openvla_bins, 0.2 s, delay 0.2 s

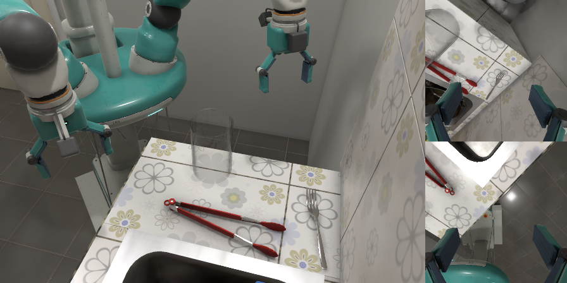R -236 36 617, 1 71 71, -86 36 -35, 96. L 158 -123 762, 8 81 58, 94 -25 22, 90. Camera 694, -1 -71 -70

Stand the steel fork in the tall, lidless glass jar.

128 128 128 128 128 128 255 137 163 131 112 142 139 134
